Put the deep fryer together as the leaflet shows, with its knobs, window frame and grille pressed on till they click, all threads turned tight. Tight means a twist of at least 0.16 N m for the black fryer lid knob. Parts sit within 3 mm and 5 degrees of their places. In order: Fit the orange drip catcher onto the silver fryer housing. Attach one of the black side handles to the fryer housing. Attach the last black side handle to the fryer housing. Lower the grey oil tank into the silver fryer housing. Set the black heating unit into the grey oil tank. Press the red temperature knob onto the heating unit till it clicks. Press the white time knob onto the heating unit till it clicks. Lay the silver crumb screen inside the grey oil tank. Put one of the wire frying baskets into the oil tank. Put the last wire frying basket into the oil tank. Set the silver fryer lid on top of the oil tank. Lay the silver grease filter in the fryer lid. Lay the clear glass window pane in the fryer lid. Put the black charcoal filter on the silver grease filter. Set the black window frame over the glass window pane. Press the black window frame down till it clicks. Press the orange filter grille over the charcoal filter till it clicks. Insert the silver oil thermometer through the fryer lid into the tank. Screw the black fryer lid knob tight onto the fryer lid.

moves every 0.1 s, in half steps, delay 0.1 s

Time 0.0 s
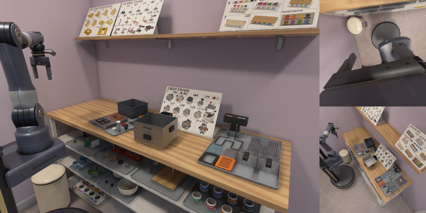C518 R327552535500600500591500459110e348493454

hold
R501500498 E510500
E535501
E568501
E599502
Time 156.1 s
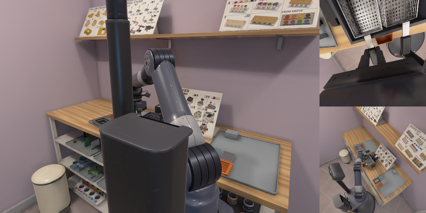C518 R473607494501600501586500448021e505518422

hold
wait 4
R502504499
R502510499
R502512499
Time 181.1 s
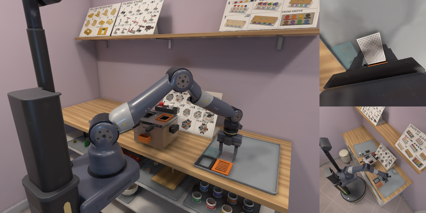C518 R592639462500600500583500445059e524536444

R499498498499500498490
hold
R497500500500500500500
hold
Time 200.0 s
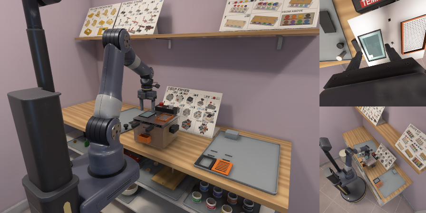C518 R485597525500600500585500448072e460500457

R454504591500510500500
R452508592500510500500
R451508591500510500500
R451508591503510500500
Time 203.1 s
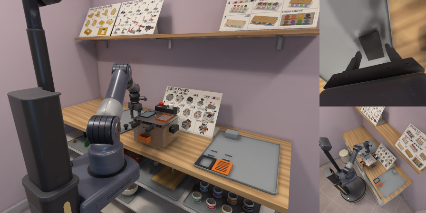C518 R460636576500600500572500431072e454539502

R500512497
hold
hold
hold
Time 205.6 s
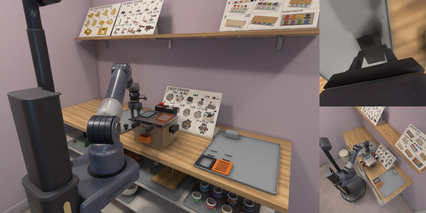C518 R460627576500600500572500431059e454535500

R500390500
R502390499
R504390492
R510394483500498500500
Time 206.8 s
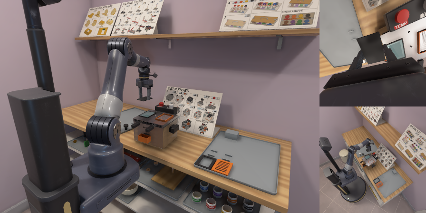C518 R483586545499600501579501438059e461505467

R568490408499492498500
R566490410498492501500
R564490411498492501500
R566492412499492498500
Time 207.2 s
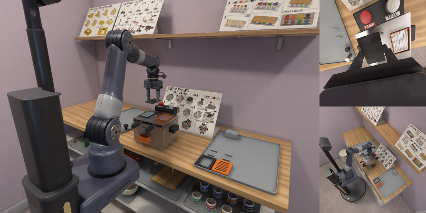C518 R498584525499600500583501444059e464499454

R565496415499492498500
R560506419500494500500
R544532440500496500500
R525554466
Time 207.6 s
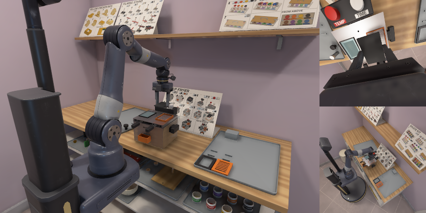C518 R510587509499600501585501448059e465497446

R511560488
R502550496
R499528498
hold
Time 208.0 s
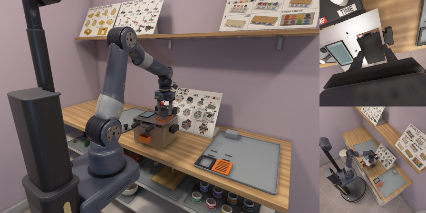C518 R511598507499600500585501448059e468498449

hold
R500498500
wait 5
R500500500
hold
hold
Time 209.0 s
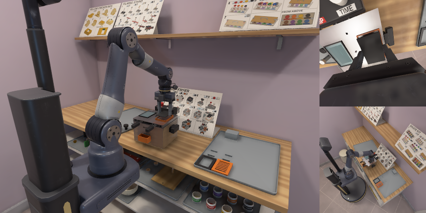C518 R511598507499600500585501448059e468498449

R499500498
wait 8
R500500497
R500504497
R499506498
R499506498
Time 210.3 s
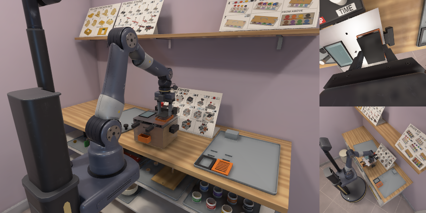C518 R511599507499600500585501448059e468498449

R499506498
R500508500
R500508500
R500508497
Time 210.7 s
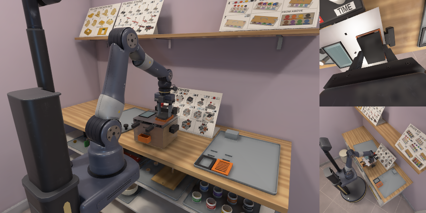C518 R511600507499600500585501448059e469499450

R500508497500498500500
R499508498
R499506498
R499498498
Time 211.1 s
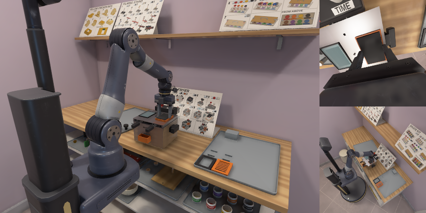C518 R511602507500600500586500448059e469499450

hold
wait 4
R502500499500500500510
R502500499500500500507
hold
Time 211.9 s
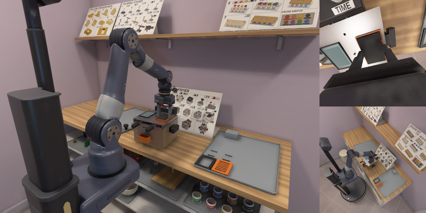C518 R511602507499600500586501448064e469499450

R499500498
hold
hold
R499488498
R499478498
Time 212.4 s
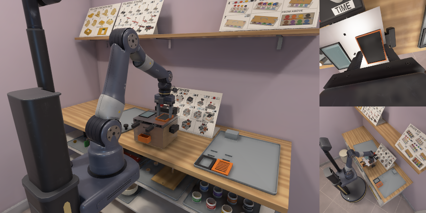C518 R511601507499600500586500448066e469499450

R502476499
R502480499
R500488500
R499494498
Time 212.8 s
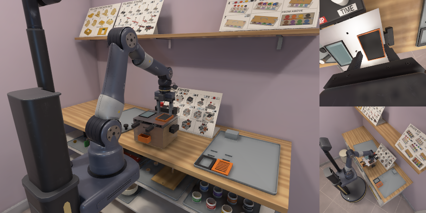C518 R511597507499600500586501448066e468498449

hold
hold
R500474497500500500460
R502450496500498500460
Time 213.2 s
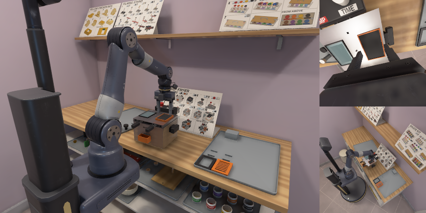C518 R511595507499600500586501448064e467498448

R517446486500488500460
R535460470500474500500
R555500454500458500500
R569540442500448500500
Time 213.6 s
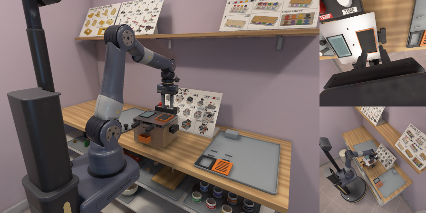C518 R518588501500600500594500466028e467497444

R574558438500444500500
R576558437500442500500
R576558437499442498500
R576558437499442498500
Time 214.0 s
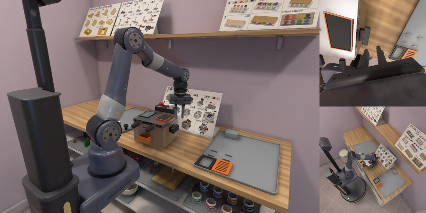C518 R535600488499600500600501509024e478500445

R574558438499442498500
R574558438500442500500
R574558438500442500500
R576558437500442497500
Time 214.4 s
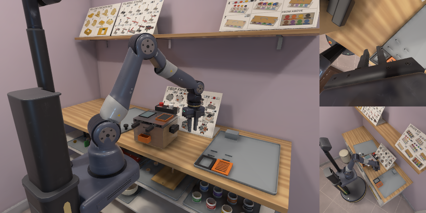C518 R552613474499600500586501551024e492506444

R572558439500444497500
R567552443499448498500
R552542456499458498500
R535528470500470500500
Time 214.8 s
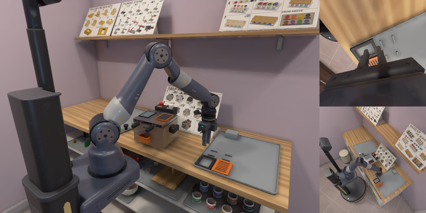C518 R566625462500600500561500579024e504514442

R518514485500484500500
hold
R497498500500500497500
hold
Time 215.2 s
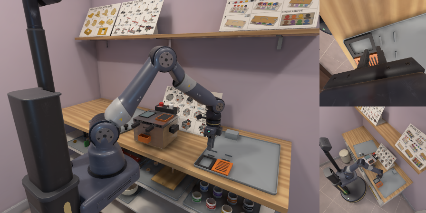C518 R569627461500600500555500584024e507515441

hold
hold
hold
hold
R498498501
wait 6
R499520498
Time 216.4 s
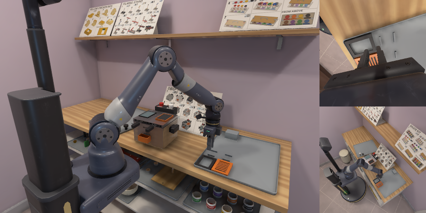C518 R568626461500600500555500583024e506515441

R497542500
R497552500
R499548498
R499536498
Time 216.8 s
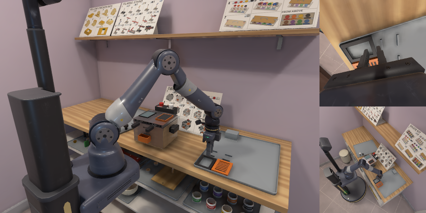C518 R568637461500600500555500583024e511520443

R499524498
R497512500
hold
hold
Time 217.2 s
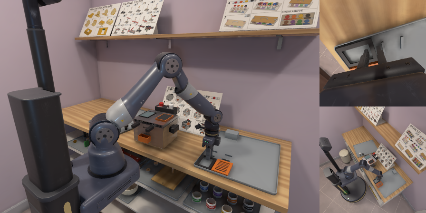C518 R568640461500600500555500583024e513522443

hold
R500500500500500500476
hold
hold
R499498498
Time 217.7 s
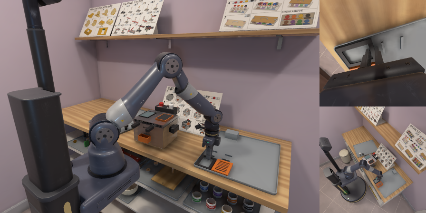C518 R568640461500600500555500583011e513522443

hold
hold
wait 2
R500472500
R500442500
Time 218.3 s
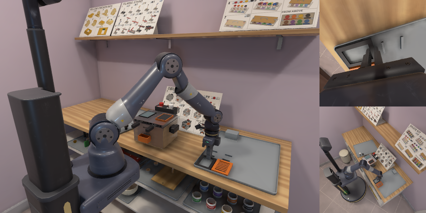C518 R568640461500600500555500583011e512521443

R497418500
R497404500
R495396503
R490398510
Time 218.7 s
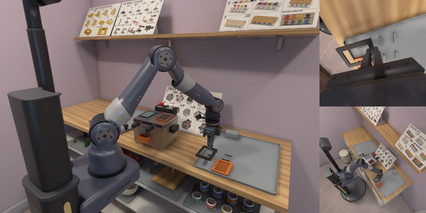C518 R568621461501600500555500583011e502512440

R472410527
R452426543
R437450556500498500500
R428468565
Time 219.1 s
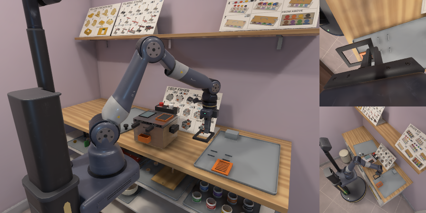C518 R560603468501600500555500584011e490504441

R426478569500500497500
R425482570
R423482568500498500500
R425482567500498500500
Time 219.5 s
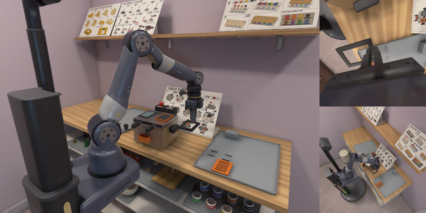C518 R544598483502600500555499584011e479500444

R425482567502498499500
R425482567
R425480570
R425482570502498499500
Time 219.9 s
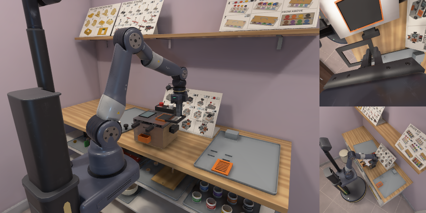C518 R527594499503600500553498584011e471498447

R426482569
R425482567
R425482567500500500500
R426482569502498499500
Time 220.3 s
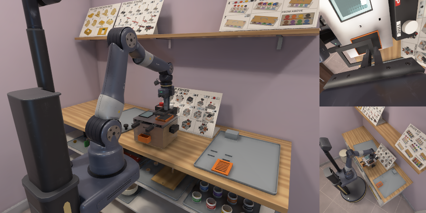C518 R511591514504600500553498585011e466498451

R425482567502498499500
R427486566
R440510554
R460534538500500500500
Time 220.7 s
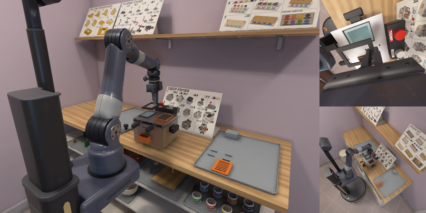C518 R495588529506600500552497585011e462500457

R480546517
R494542502
R500524497
R502508499
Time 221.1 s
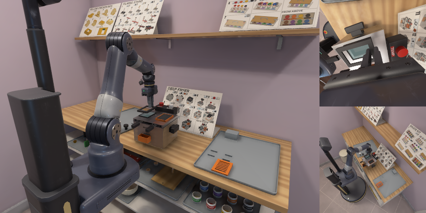C518 R491597533506600500552497585011e462502462

R500500497
hold
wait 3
R502500496
hold
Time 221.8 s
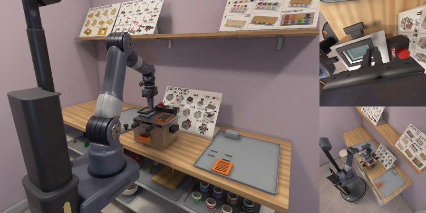C518 R491597533506600500552497585011e462502462

hold
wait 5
R500504497
R500506497
R500506497
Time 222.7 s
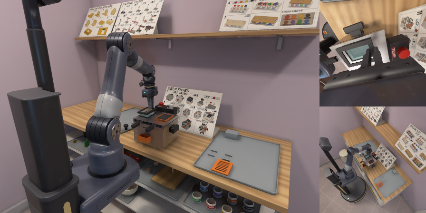C518 R491598532505600500552497585011e463502462

R500506497502500499500
R500508497
R499506498
R499508498
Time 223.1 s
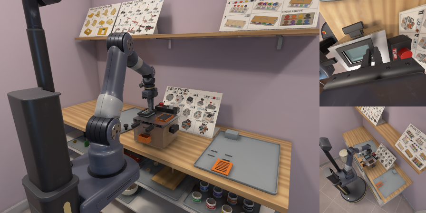C518 R491600532506600501552496585011e463502462

R502506499
R502504499
hold
R504500499
